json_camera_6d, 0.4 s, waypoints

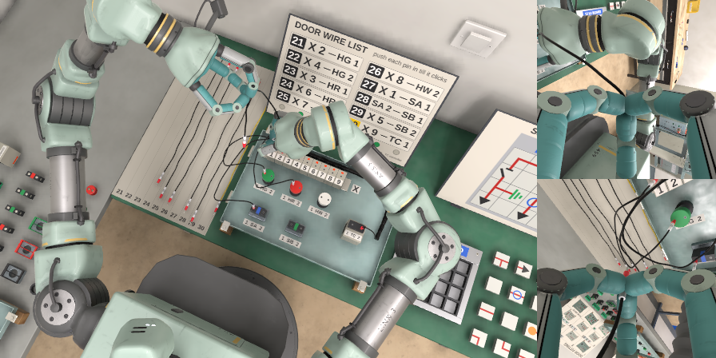R 8 -85 993, -44 3 90, 5 100 -1, 0, tips 0 -9 132, 5 3 132, -8 5 132. L -28 -136 727, 78 47 41, 61 -40 -69, 0, tips 0 5 133, 6 -5 134, -9 -5 131. Base. Camera 1196, 0 -27 -96
{"right": {"position": [0.008, -0.085, 0.993], "rotation": [0.896, -0.043, 0.442, 0.053, 0.999, -0.011], "gripper": 0.000, "thumb": [0.000, -0.009, 0.132], "index": [0.005, 0.003, 0.132], "middle": [-0.008, 0.005, 0.132]}, "left": {"position": [-0.028, -0.136, 0.727], "rotation": [0.163, -0.786, 0.596, 0.608, -0.396, -0.689], "gripper": 0.000, "thumb": [0.000, 0.005, 0.133], "index": [0.006, -0.005, 0.134], "middle": [-0.009, -0.005, 0.131]}, "base": [0.000, 0.000, 0.000]}

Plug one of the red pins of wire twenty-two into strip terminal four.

{"right": {"position": [0.078, -0.081, 1.072], "rotation": [0.978, -0.063, 0.199, 0.096, 0.982, -0.162], "gripper": 0.001, "thumb": [0.000, 0.004, 0.123], "index": [-0.009, -0.005, 0.118], "middle": [0.009, -0.006, 0.117]}, "left": {"position": [-0.034, -0.137, 0.861], "rotation": [0.163, -0.786, 0.596, 0.609, -0.395, -0.688], "gripper": 0.000, "thumb": [0.000, 0.001, 0.130], "index": [0.000, 0.000, 0.129], "middle": [-0.008, -0.005, 0.130]}, "base": [0.000, 0.000, 0.000]}
